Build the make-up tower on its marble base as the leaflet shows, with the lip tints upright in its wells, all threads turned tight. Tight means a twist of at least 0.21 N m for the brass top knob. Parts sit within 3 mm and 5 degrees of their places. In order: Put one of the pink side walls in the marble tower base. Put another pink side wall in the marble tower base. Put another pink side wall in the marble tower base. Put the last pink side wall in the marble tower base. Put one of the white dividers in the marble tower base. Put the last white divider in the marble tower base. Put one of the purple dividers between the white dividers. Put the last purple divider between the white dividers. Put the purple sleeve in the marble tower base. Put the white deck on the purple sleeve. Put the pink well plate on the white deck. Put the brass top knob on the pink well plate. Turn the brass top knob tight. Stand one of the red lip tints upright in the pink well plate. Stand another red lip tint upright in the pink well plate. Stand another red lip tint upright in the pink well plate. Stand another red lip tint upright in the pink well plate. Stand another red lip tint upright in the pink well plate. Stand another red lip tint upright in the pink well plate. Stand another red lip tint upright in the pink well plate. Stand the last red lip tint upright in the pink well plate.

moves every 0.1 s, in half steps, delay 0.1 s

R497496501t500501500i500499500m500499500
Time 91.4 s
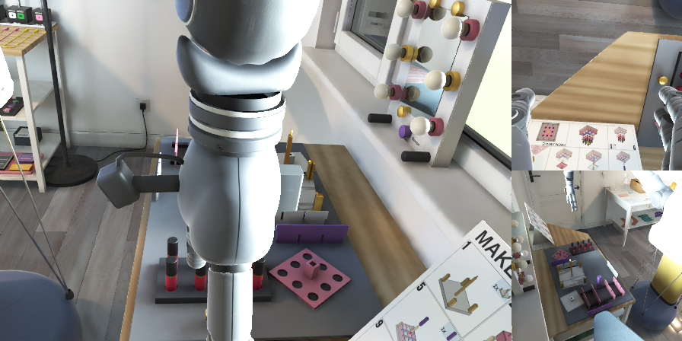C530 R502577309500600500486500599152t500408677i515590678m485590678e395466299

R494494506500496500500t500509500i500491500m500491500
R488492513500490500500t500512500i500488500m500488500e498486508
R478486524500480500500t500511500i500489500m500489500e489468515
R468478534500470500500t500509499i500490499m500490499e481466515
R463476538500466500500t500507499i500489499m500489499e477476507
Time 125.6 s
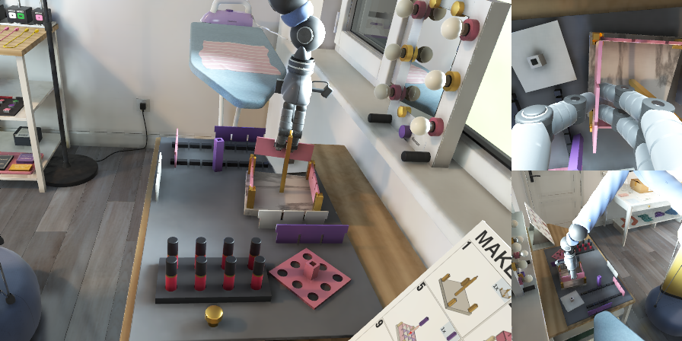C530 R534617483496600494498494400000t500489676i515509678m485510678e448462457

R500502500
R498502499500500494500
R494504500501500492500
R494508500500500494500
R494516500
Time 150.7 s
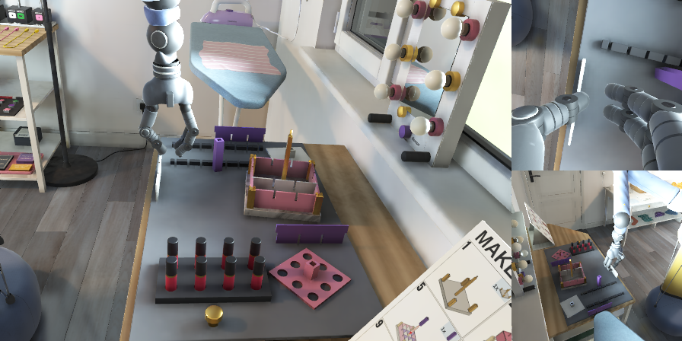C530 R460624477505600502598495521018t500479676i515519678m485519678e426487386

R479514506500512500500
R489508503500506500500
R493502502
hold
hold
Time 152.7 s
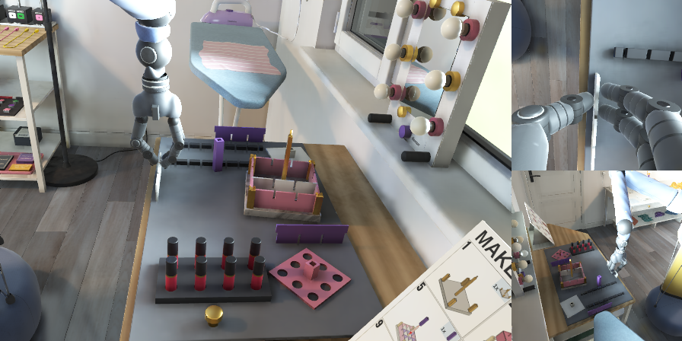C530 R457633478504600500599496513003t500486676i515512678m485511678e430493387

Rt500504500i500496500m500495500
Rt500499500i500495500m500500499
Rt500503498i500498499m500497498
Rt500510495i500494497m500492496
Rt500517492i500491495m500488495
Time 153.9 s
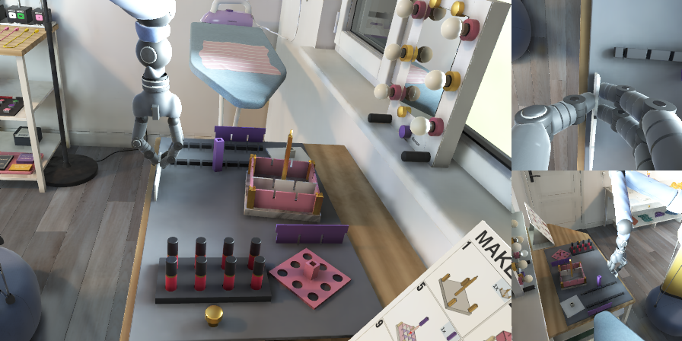C530 R457633478504600500599496513000t500488676i515510677m485509678e430493387

R501454504500496500500
R520440517500484500500
R542434532501472503500
R556438541499466502500
R558444543499464502500
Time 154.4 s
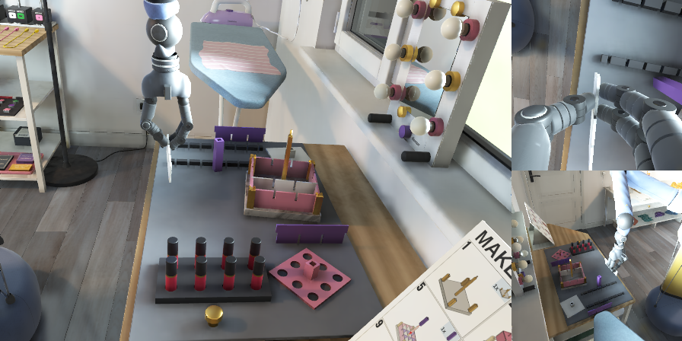C530 R465619484503600501595497530000t500488676i515510677m485509678e431492388

R556446543500462500500e529528522
R555448538500462500500e528524524
R554456530500464500500
R555464519502464501500
R555474505502462501500e509470526
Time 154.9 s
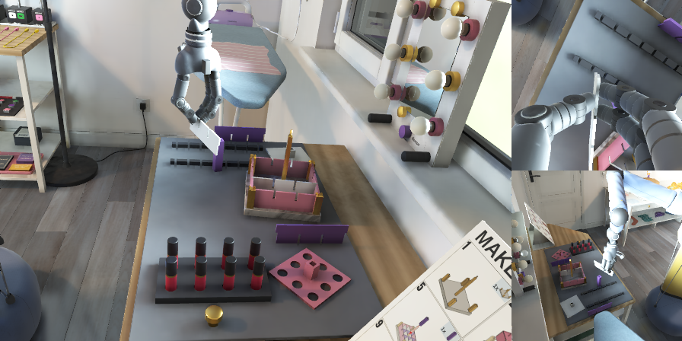C530 R480607493501600503579498561000t500488676i515510677m485509678e437498394

R556482495500462500500e497422535
R555488484501464498500e493420536
R556494476503464499500e496456520
R558502464503464499500e498486506
R558510457503464499500e501498503
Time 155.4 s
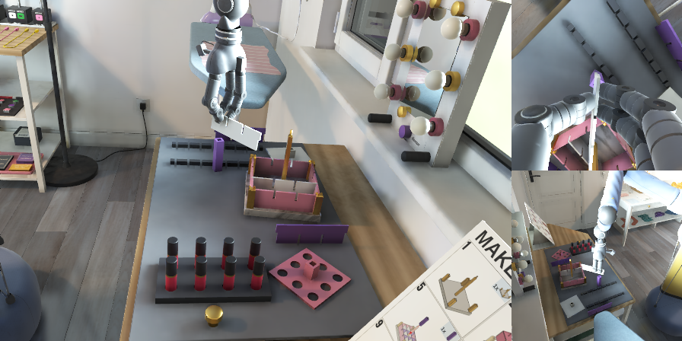C530 R496605488499600504554497584000t500488676i515510677m485509678e437483401

R558510457503462499500
R558508457503462499500
R557508459503462499500
R555508459501464496500
R555508459501464496500
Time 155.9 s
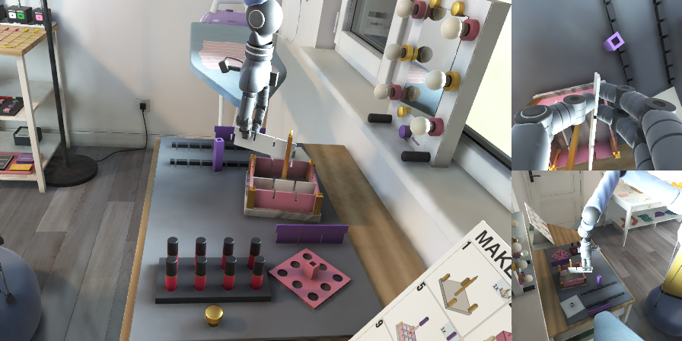C530 R512609477497600506521495598000t500488676i515510677m485509678e438482403

R553508460501466498500
R539514470501474498500
R523518482501484498500
R509512490501492498500
R501502496501496498500
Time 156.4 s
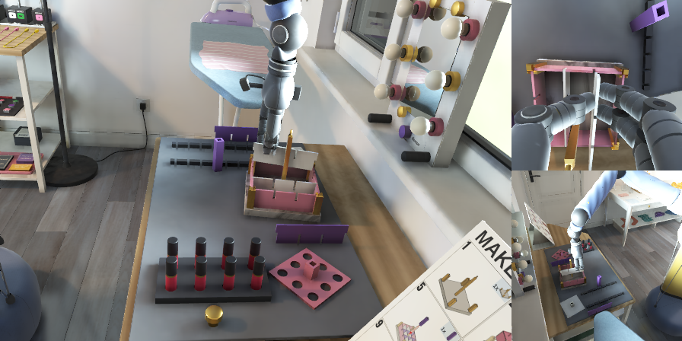C530 R522614470496600506500494600000t500488676i515510677m485509678e441483407

R498496499
hold
hold
hold
R496502501501500498500
R496506501501498496500
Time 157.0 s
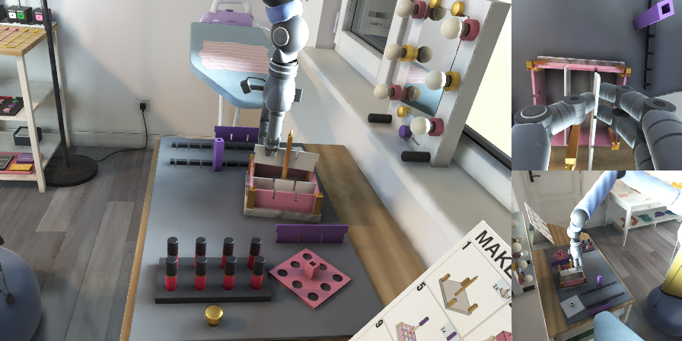C530 R522614470497600506500494600000t500488676i515510677m485509678e440484406

R496506501
R498504499501500498500
R499504497
R501502498
R498504499499500496500
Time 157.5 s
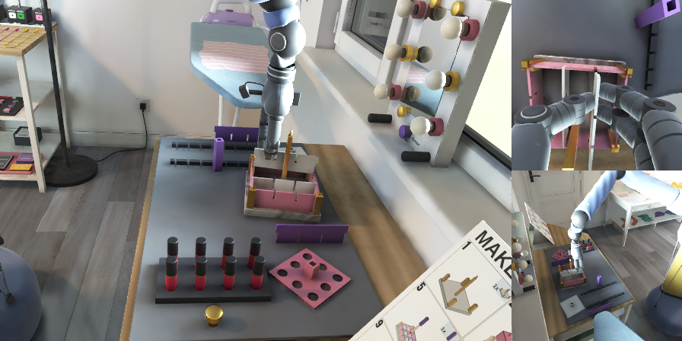C530 R523616470499600507499493600000t500488676i515510677m485509678e441485405

R494506500501500492500
R492514499
R494520500e506516500
R496524499
R498520499
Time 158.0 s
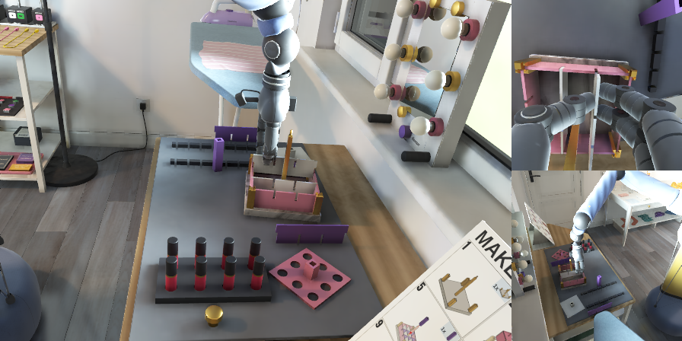C530 R522621470502600507499493600000t500488676i515510677m485509678e440487404

R498512499
R496504499
R496498501
R497498503
R497500501
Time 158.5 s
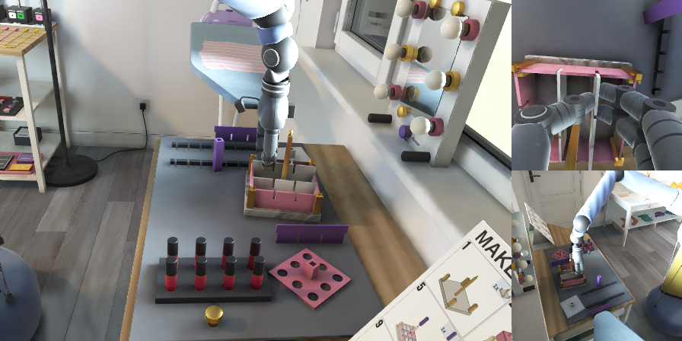C530 R522624470502600507499493600000t500488676i515510677m485509678e441489404

R496502499
R496508499
R496514499
R498514499
R498510499
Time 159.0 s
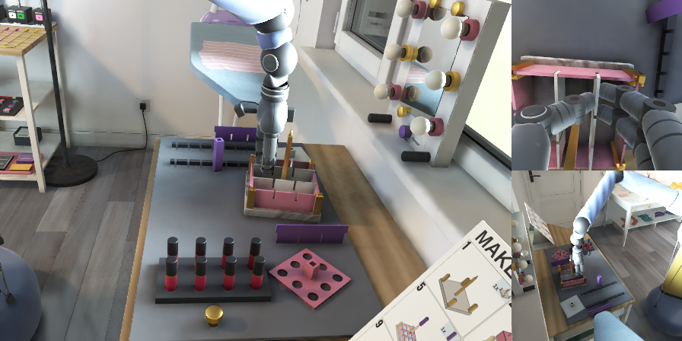C530 R522627470502600507499493600000t500488676i515510677m485509678e442491404

R496504499
R496500499
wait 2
Rt500508497i500494498m500494498
Rt500499500i500499500m500499500
Rt500498500i500502500m500501500
Rt500497500i500503500m500503500
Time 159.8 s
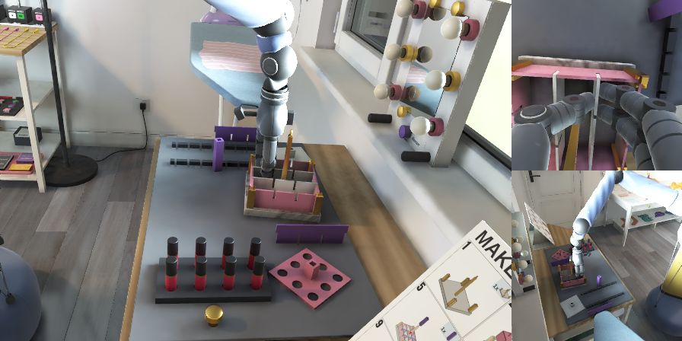C530 R522628470502600507499493600001t500486676i515511678m485510678e442492403

Rt500497500i500504500m500504500
Rt500495500i500505500m500507500
Rt500497500i500505500
Rt500498500
Rt500499500
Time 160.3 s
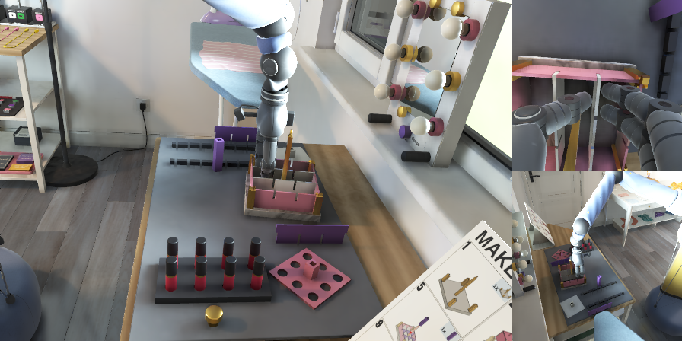C530 R522629470502600507499493600012t500482676i515517678m485517678e442492403

hold
R496486499
R496468499
R491450482
R482440457498498499500
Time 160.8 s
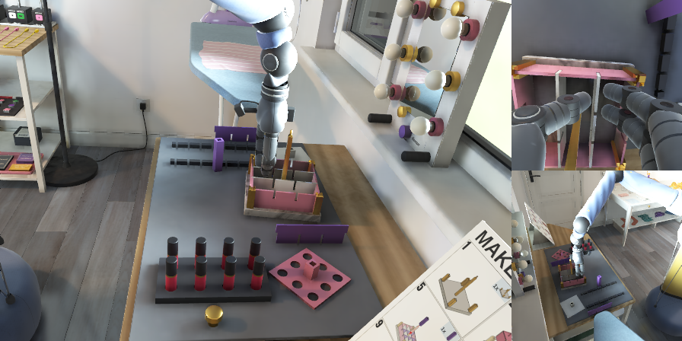C530 R522623469502600507499493600014t500481676i515517678m485517678e440488402

R478454432498496499500t500498500i500502500m500502500
R477482415499494502500e467466477
R490506405499494502500
R510514402497494501500
R529514409497494501500
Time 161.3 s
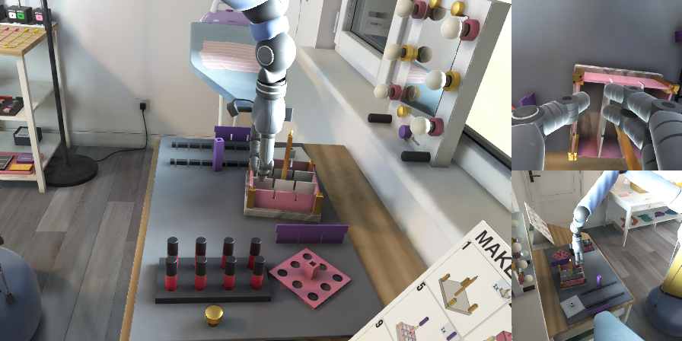C530 R520620447501600506494494600017t500479676i515519678m485519678e431479397

R544512413497494501500
R550510415497494501500
R549510417497494501500
R541512431
R527518454497498497500
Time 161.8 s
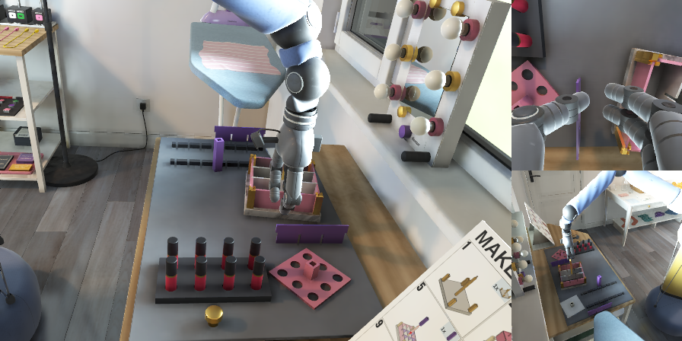C530 R532624424499600505489495599017t500479676i515519678m485519678e435484399

R511516478
R501506492
R498498499500500500500
hold
hold
